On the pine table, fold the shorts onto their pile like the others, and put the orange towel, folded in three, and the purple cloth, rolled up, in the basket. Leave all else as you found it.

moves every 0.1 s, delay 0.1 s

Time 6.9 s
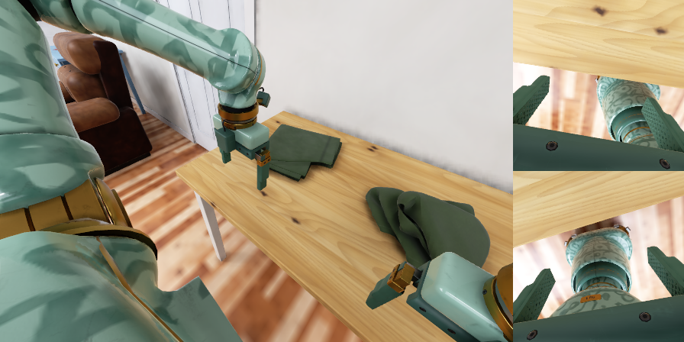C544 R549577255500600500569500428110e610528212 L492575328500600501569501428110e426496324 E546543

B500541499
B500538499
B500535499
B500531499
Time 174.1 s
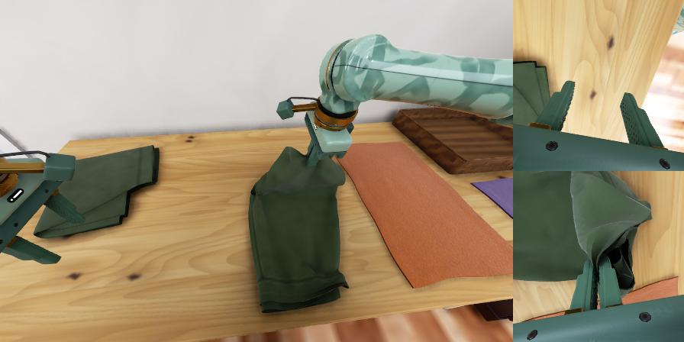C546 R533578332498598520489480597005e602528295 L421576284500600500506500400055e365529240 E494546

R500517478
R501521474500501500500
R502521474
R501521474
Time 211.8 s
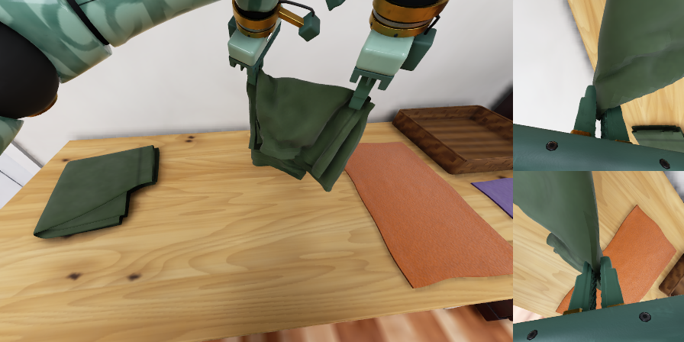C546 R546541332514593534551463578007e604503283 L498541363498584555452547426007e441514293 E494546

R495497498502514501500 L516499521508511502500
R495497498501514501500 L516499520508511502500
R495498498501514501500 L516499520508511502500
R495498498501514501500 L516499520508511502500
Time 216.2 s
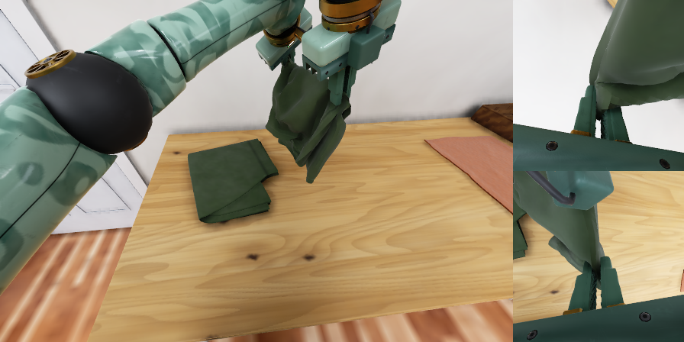C546 R539540333531591527586461532007e586489283 L519540387524564573425560472007e461524293 E494546

hold
hold
hold
hold
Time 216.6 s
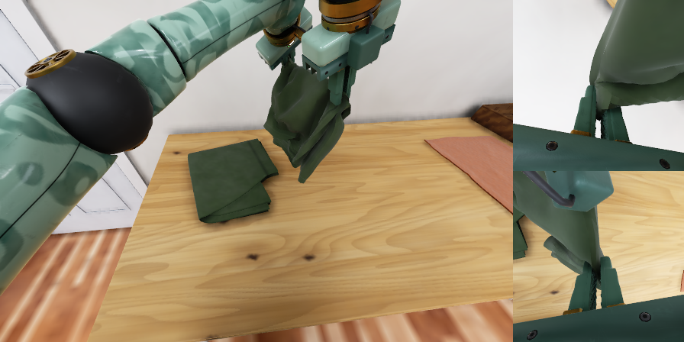C546 R539540333531591527586461532007e586489283 L519540387524564573425560472007e461524293 E494546

hold
hold
hold
hold
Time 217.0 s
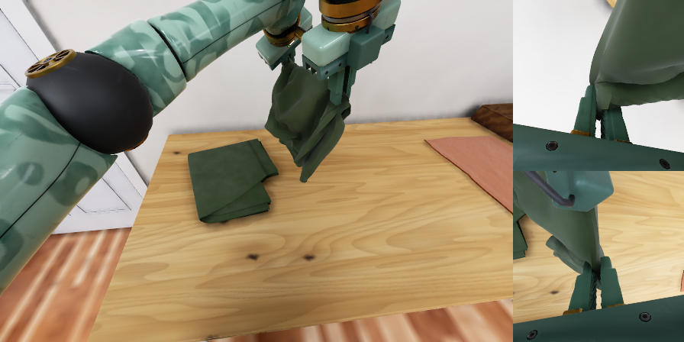C546 R539540333531591527586461532007e586489283 L519540387524564573425560472007e461524293 E494546

hold
hold
hold
hold
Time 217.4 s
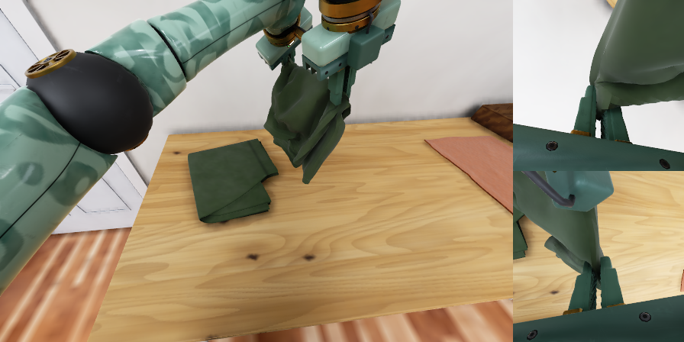C546 R539540333531591527586461532007e586489283 L519540387524564573425560472007e461524293 E494546

hold
hold
hold
hold
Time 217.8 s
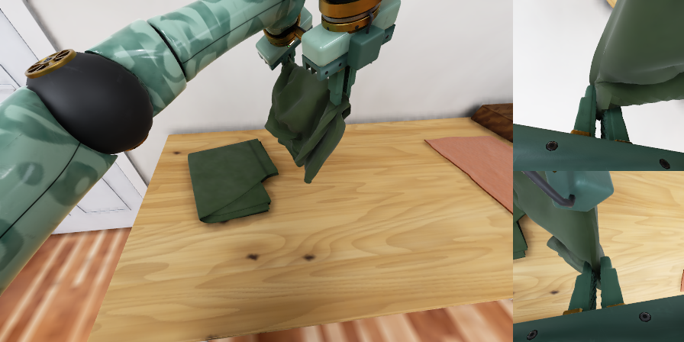C546 R539540333531591527586461532007e586489283 L519540387524564573425560472007e461524293 E494546

hold
hold
hold
hold
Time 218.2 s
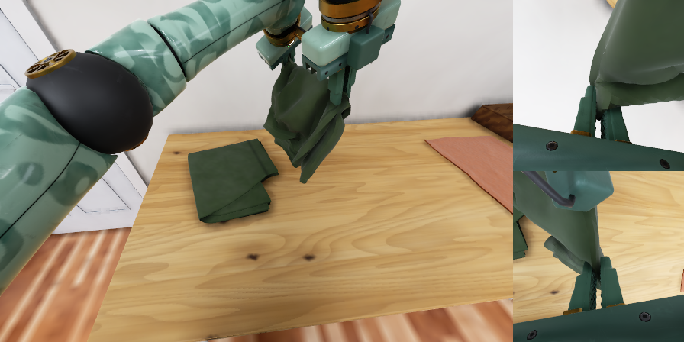C546 R539540333531591527586461532007e586489283 L519540387524564573425560472007e461524293 E494546

hold
hold
hold
hold
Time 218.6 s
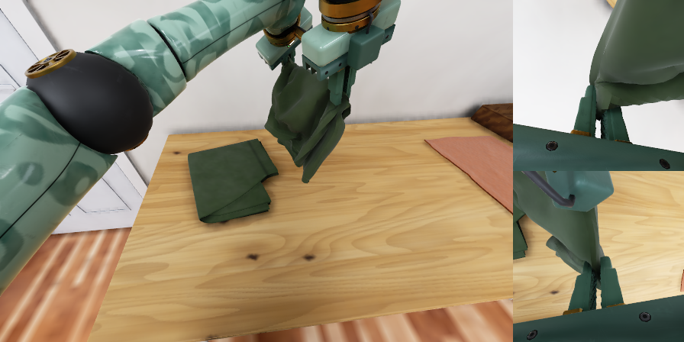C546 R539540333531591527586461532007e586489283 L519540387524564573425560472007e461524293 E494546

hold
hold
hold
hold
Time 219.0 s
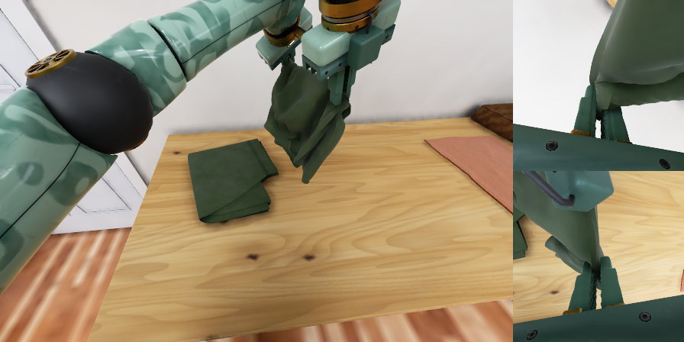C546 R539540333531591527586461532007e586489283 L519540387524564573425560472007e461524293 E494546

hold
hold
hold
hold
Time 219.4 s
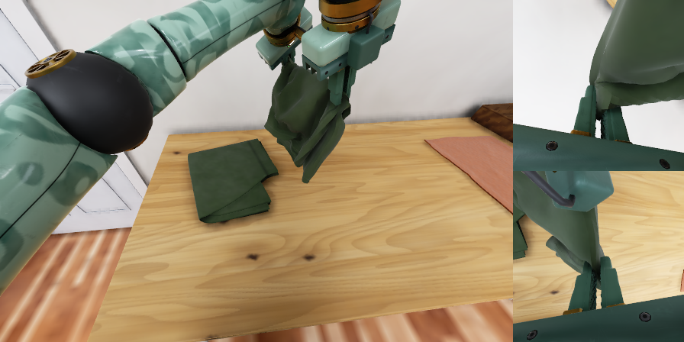C546 R539540333531591527586461532007e586489283 L519540387524564573425560472007e461524293 E494546

hold
hold
hold
hold
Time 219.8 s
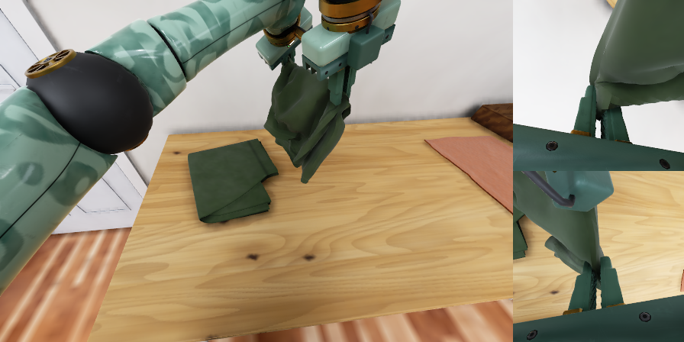C546 R539540333531591527586461532007e586489283 L519540387524564573425560472007e461524293 E494546

hold
hold
R500500498 L499501499
R499509498 L499510500
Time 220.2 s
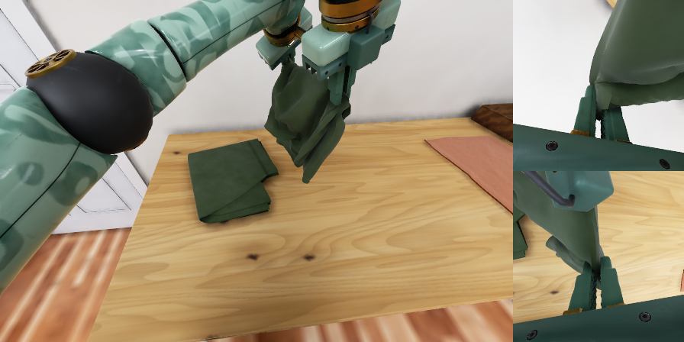C546 R539540333531591527586461532007e586489283 L519540387524564573425560472007e461524293 E494546

R499519499 L498519501
R498525500 L497524502
R498525500 L497526501501499499500
R498524498500499500500 L497525501
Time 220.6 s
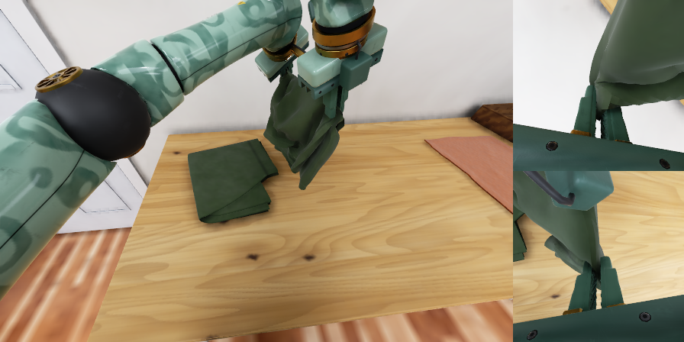C546 R539548334531591527586461532007e586492285 L519548387524564573425560473007e458527295 E494546

R497524498 L495525501500499500500
R490523500499500500500 L489524502498500500500
R482523501498500500500 L480523504497501500500
R476523501498500499500 L475523504496502501500
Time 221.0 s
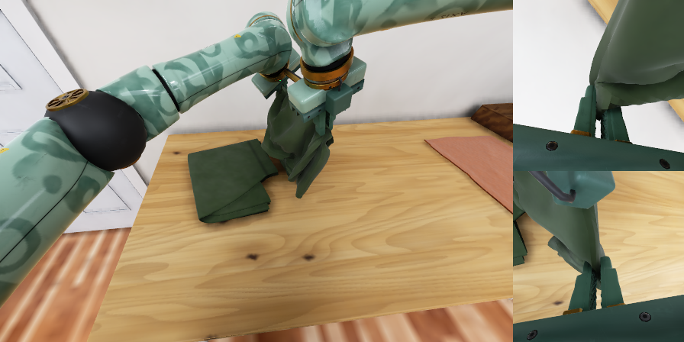C546 R536558334531591527586461532007e585496290 L515558388525565572425560472007e453533297 E494546

R476523501498501499500 L475523503496502501500
R477523501497501500500 L476523503496502501500
R476521501 L475522503496502501500
R473517498498500501500 L472516500497502500500e474507501
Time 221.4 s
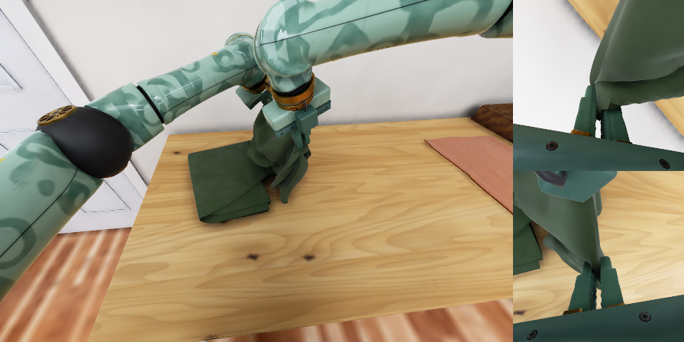C546 R526568336533592524586461532007e575500295 L506568389527570567423557471007e446539298 E494546

R469512494 L468511497497502499500
R468508492499500502500 L467508494496503499500
R468508492499499503500 L467508494496503499500
R468509492498499503500 L467509495497502499500
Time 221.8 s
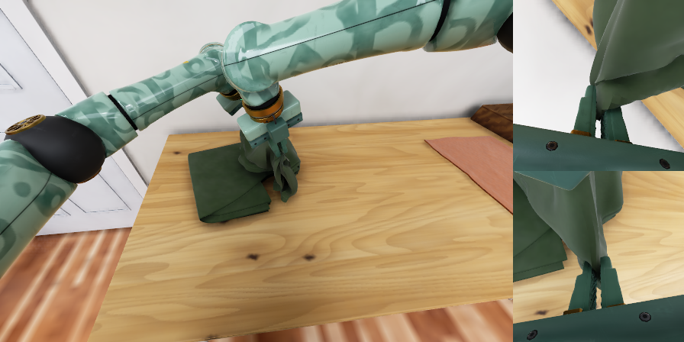C546 R514573335531592523587463532007e564503299 L493573388530573562423557471007e434542298 E494546

R468509492 L467510495497502499500
R471511491499500502500e479512505 L470511493496502499500
R475514490500499503500e484511504 L474514492495502500500
R478516490501499503500e485512504 L476516493495502501500
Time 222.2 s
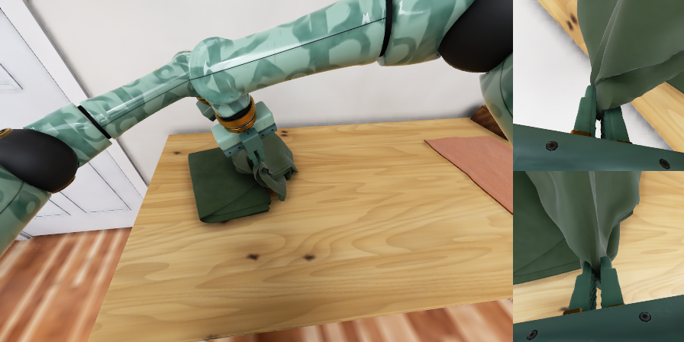C546 R501578332528593522588466533007e554506301 L481578386533575557423556471007e423545296 E494546

R478516490501499503500e485509502 L476517493495503501500
R477516490500499503500 L476515492496503500500
R477516489500499503500 L477515492496502500500
R477516490 L477516492495502500500
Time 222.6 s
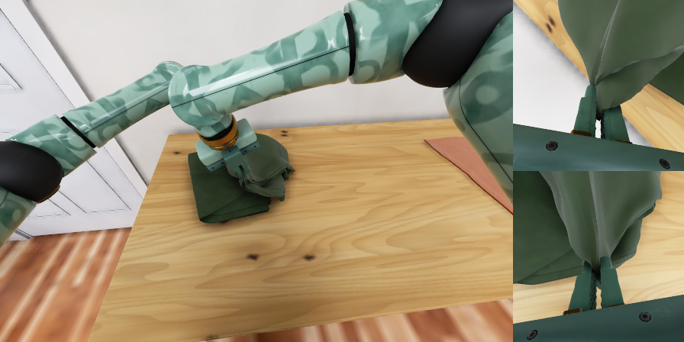C546 R492584329525594524589468533007e547510302 L471584383535579550421554471007e416549294 E494546

R478516490500499502500 L477516492495502500500
R479515490501499502500 L478515492496502501500
R481515489501499502500 L480514492497502501500
R482514490501499502500 L481513493497502501500
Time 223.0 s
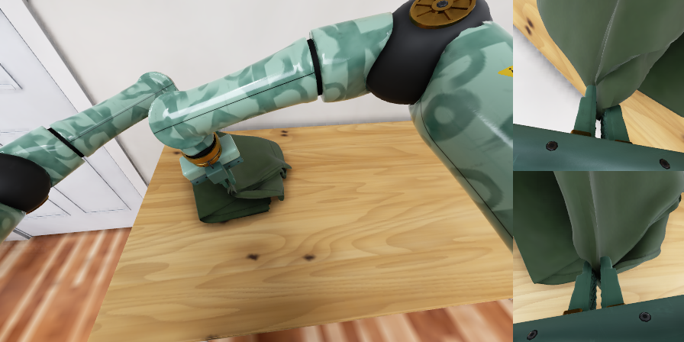C546 R483591326522594526589470533007e539514301 L463591379537582544420552470007e410552292 E494546

R481514490500499502500 L480514493496501501500
R481514490500499502500 L480514493496501501500e490502495
R482513490 L480513493497501501500
R482514490501499502500 L480513493497501501500
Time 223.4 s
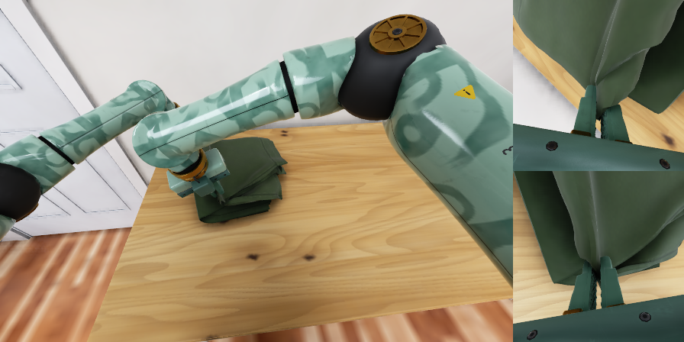C546 R475597323520594527590471534007e533518301 L455597377537584539419550469007e406554290 E494546

R482513490 L482513493497501501500
R488508492 L488508495498501501500
hold
R500501497
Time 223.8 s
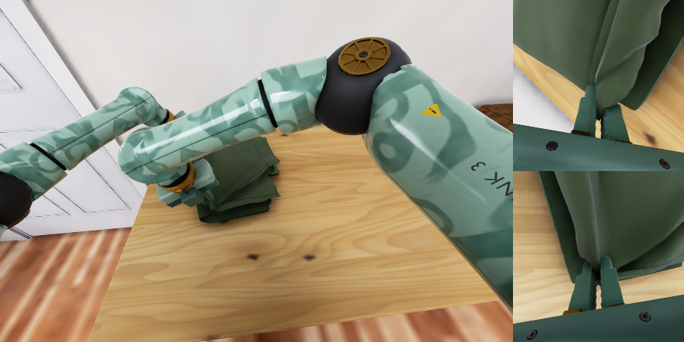C546 R470601321519594529590471534007e527522299 L450601374538586535418549469007e403556288 E494546

hold
hold
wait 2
R496501495499500501500 L495502498499500500500
R492503492500500502500 L491504495
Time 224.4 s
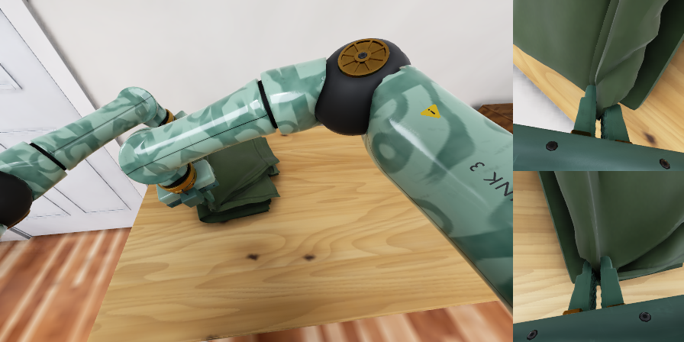C546 R470601321519594529590472534007e527522299 L449601374538586535418548469007e403556288 E494546

R489505491 L488504494498500500500
R489505490499499502500 L488504494498501500500
R490505490499499502500 L489504494498501500500
R491505491499499502500 L490504494498501500500
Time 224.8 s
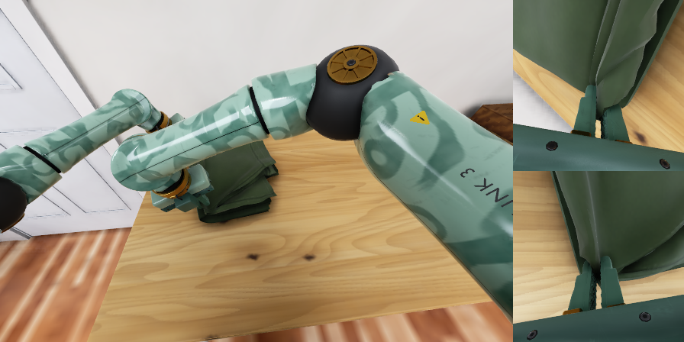C546 R466603319517594530590473533007e524524298 L446603372539586532418548469007e401557287 E494546

R493504493 L493503496
hold
R499501496
hold
